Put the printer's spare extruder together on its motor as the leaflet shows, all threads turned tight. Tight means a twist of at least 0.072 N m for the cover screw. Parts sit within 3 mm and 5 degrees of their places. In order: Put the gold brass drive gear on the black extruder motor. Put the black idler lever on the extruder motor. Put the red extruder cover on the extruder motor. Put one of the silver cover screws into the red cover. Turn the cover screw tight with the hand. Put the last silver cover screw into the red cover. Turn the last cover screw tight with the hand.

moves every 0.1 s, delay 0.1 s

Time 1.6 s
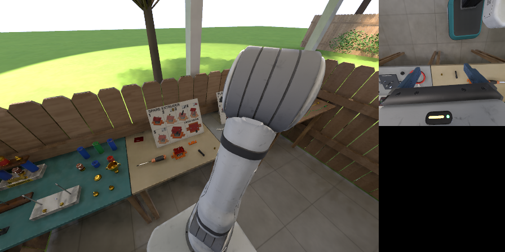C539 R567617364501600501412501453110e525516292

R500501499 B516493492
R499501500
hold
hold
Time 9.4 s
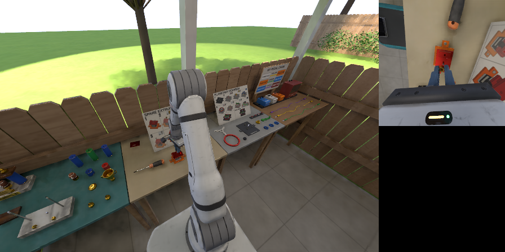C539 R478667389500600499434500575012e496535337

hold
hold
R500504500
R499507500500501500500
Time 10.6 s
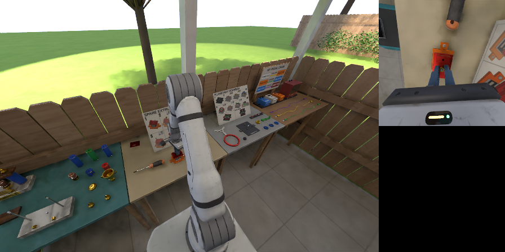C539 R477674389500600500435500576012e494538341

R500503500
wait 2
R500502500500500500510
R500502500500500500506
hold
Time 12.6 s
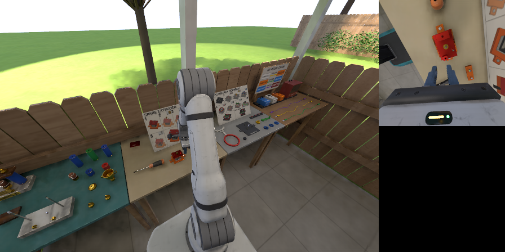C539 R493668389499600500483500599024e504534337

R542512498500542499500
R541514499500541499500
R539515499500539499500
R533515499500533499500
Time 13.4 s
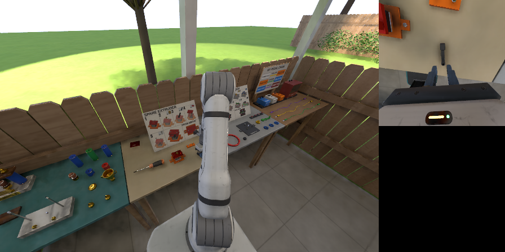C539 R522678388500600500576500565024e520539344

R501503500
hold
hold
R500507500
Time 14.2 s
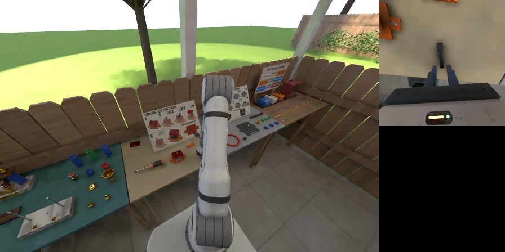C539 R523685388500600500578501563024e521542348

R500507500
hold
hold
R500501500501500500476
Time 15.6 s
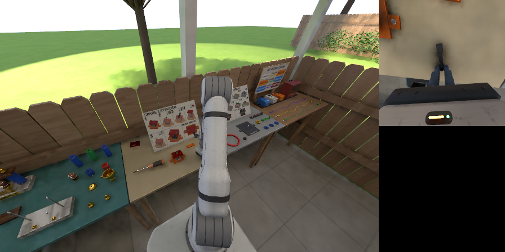C539 R522685388500600500574500567011e520543349

R479483495500462500500
R475484496500454500500
R473484497500452500500
R473486498499451500500
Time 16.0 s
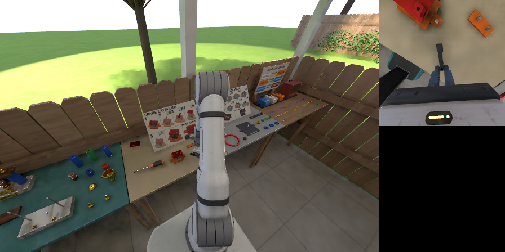C539 R513677386500600501525499597011e515538343

R473487500499450500500
R474488502499450501500
R474489503499450501500
R474490504500450501500
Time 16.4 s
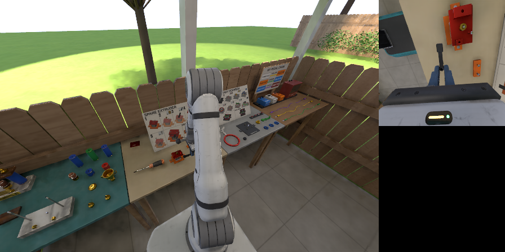C539 R502671386500600500453500588011e508534339

R473490506500450501500
R474491507500451501500
R475493508499451500500
R475494509499451500500
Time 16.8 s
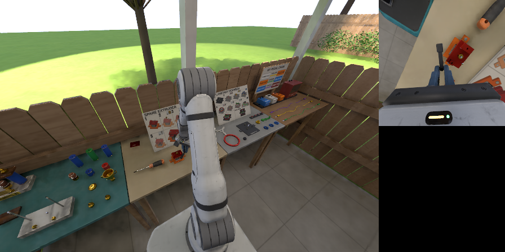C539 R490666389500600500406500534011e503533336

R476496510500452501500
R479498510500458501500
R483501509500466501500
R489505507500478500500
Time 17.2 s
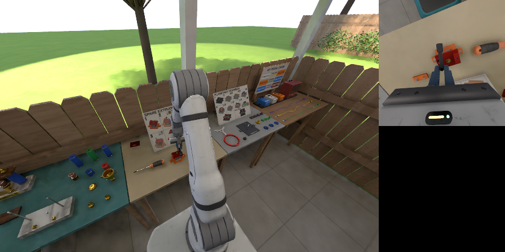C539 R480664393500600500405500469011e498535337

R494507504500488500500
R498505502500494500500
hold
hold
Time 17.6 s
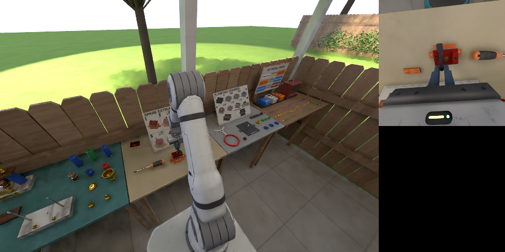C539 R478666394501600500412500453011e496537339

hold
R500505500
R500509500500499500500
R500510500
R500508500
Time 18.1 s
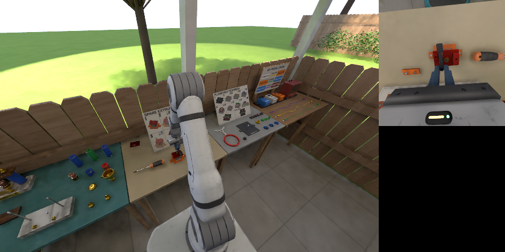C539 R478669394501600500412500452011e496538340

R500508500
R500510500
R500510500
R500508500
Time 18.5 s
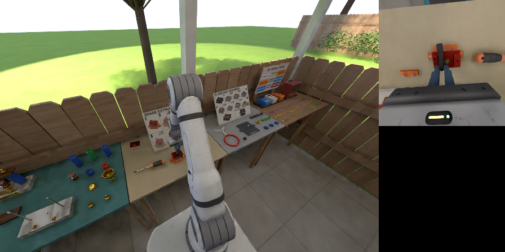C539 R478672394501600500412500452011e495539342

R500505500
R500504500
hold
hold
R500502499500500500510
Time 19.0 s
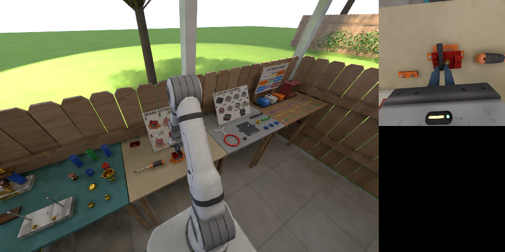C539 R478674395501600500412500452011e494541343

R500502499500500500507
hold
hold
hold
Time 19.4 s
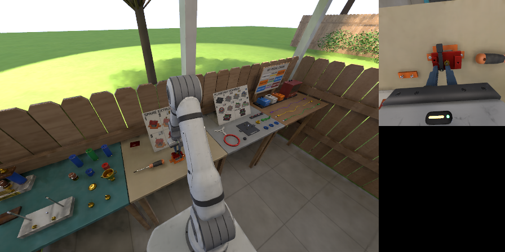C539 R478674394501600500412501452018e494541343

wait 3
R500492500
R498483499500500500540
R486482494501501500540
R470488489502502501540
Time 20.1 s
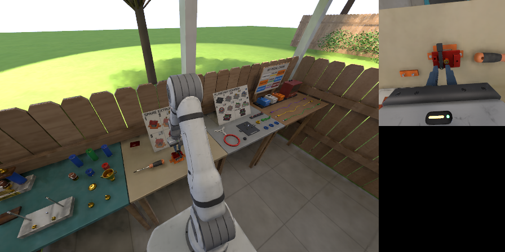C539 R478672394501600500412500452018e495539341

R454493487502502501540
R443497488503503501540
R437501493504504501540
R436503498504504502536
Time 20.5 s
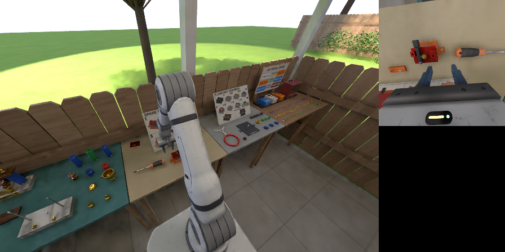C539 R460666390500600504411501455052e487537335

R436505505504504502500
R437506511504504502500
R438508518504504502500
R440509524504504503500
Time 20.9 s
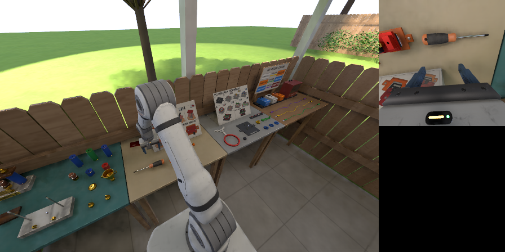C539 R432667391498600509408502461087e473543335

R443511530504504503500
R446512535504503502500
R451514540504503502500
R456515542504503502500
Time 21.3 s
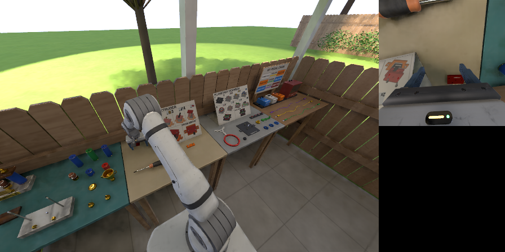C539 R408671403496599515406501466088e460558340

R465515539503503502500
R475515534502502502500
R486514524502501502500
R494512514
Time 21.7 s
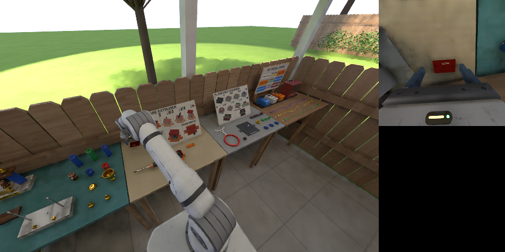C539 R392677419495598519405501470088e452578347

R498506506
hold
hold
hold
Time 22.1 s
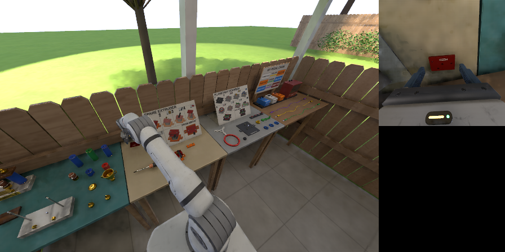C539 R390680422494598520404500471088e451584349

R499507501
R498514501500501500500
R498516501
R499514500
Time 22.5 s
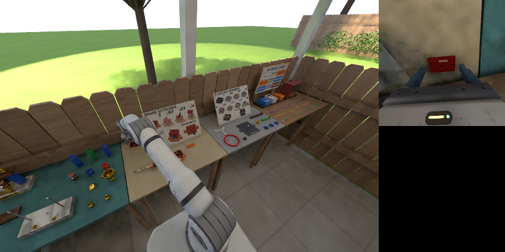C539 R389683423494598520404500471088e450586350

R500509500
R500506500
R500504500
hold
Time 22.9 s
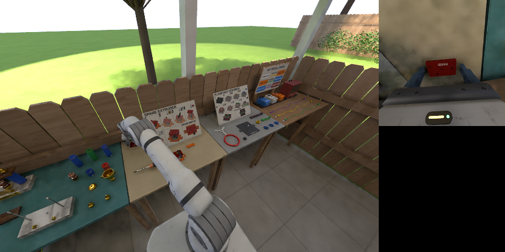C539 R389687423494598520404500471088e449589350

hold
R500501500500500500460
R500501500500500500460
R501501500500500500460
R501501500500500500460
R500501501501500500460
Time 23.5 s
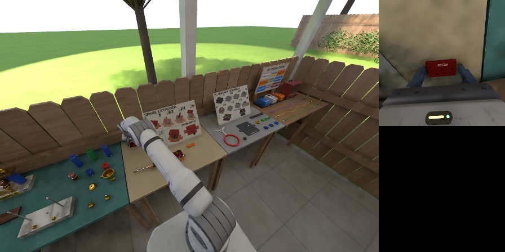C539 R389687423494598520404500471076e449589350

R500501500501500500490
R500501500500500500490
R500501500500500500490
hold
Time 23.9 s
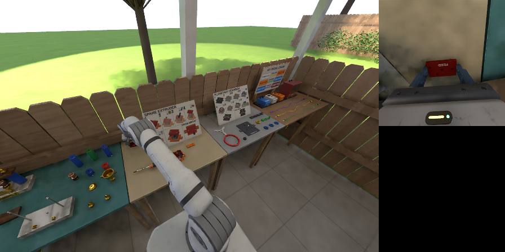C539 R389687423494598520404500471071e449589350

R500501500500500500500
hold
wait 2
R503494494
R508488486500499500500
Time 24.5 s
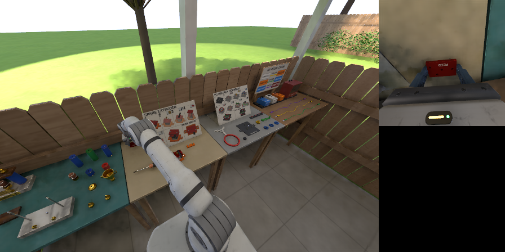C539 R389687423494598520404500471071e449589350

R517483474500498500500
R527482463500498500500
R535482458500497500500
R541483458499497499500
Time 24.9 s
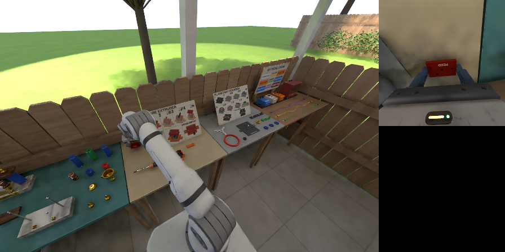C539 R394682415493598520405500470071e453572345

R546485461499497499500
R549486465499497500500
R552487469499497500500
R554488473500497499500
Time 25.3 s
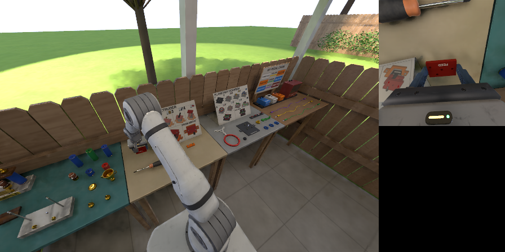C539 R412675398492598520406500465071e463551336

R557489479500496499500
R559489484499496499500
R560490490499497500500
R560492495500497500500
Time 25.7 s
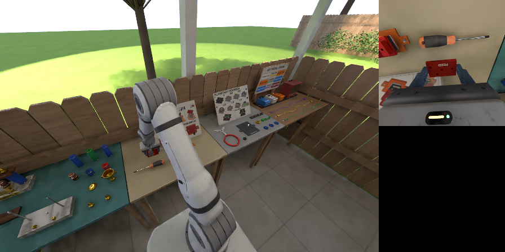C539 R439668386491598519409500459071e477538331

R560494501500497499500
R558496505500497499500
R549499508500498500500
R539502509500498500500
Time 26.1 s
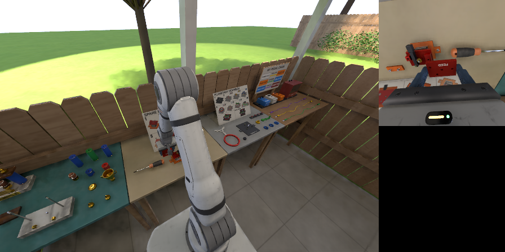C539 R464665386490598519411500455071e492531329

R525505508
R514507505
R506505502
hold
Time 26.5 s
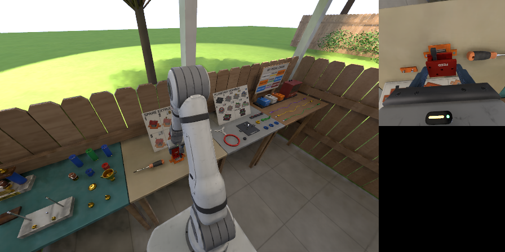C539 R476666389490598519411500454071e498531332

hold
hold
R500503501
R500506502
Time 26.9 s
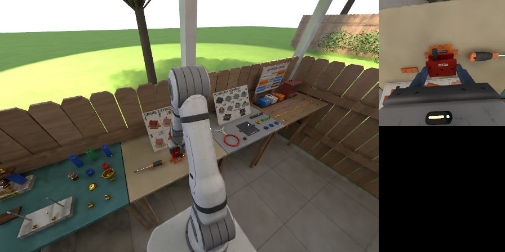C539 R477667389490598519411500454071e498531332

R500507501
R500506500
R500506500
R500506500
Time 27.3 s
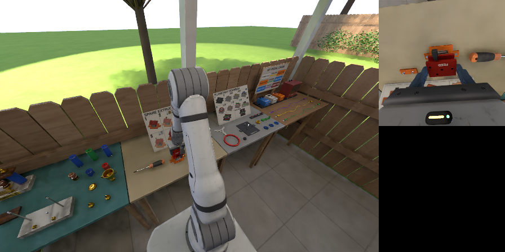C539 R477669390490598519411500454071e497533334

R500505500
R500505500
hold
hold
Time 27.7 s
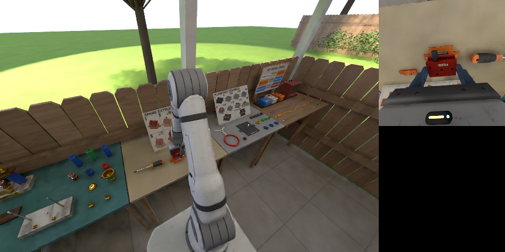C539 R477671390491598519411501454071e497534335

R500503500499500500510
R500503500499500500509
hold
hold
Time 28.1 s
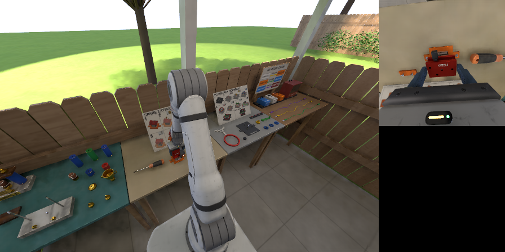C539 R477671389491598518411500454080e497534335

hold
hold
R500491500
R501482502500499500460
R506479508499495499460
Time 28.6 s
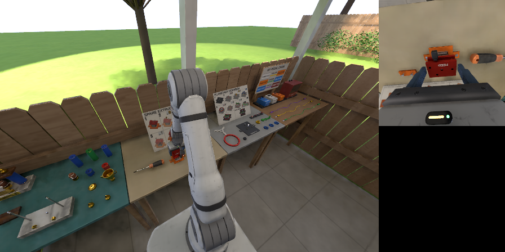C539 R477670389491598518411500454080e497533334

R513483517498491497460
R521496530496486495460
R527511538494481494460
R530523541493479494466
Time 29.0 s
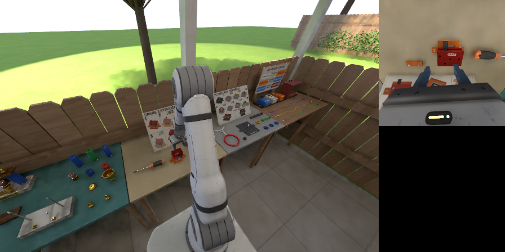C539 R482663397493599514418502443054e501532335

R529527539493480494500
R524527531495484496500
R518525524496488497500
R511519514498492498500
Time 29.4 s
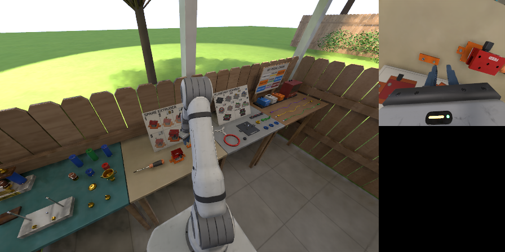C539 R493672411498600503436501423023e505545351

R505513507499496499500
R502507502
R501503501
hold
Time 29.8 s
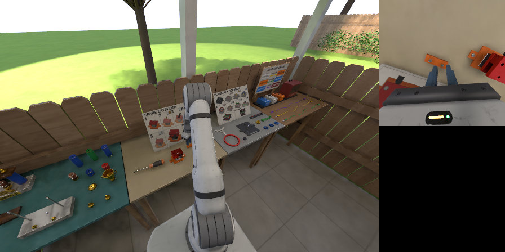C539 R497679417500600500444500417020e506552356

hold
R499508499
R498515499
R499515499
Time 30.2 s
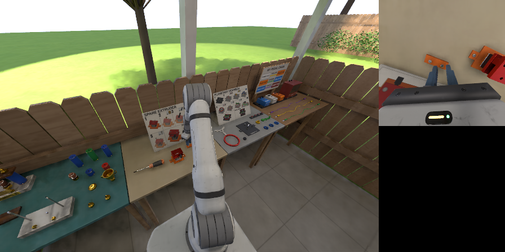C539 R497681417500600500444500417020e505552357

R500509500
R500504500
hold
hold
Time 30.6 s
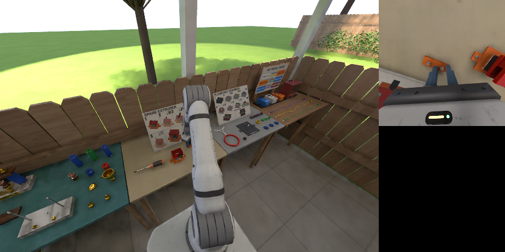C539 R497684417500600500444500417020e505554359

R500501499500499500479
hold
R500501500
hold
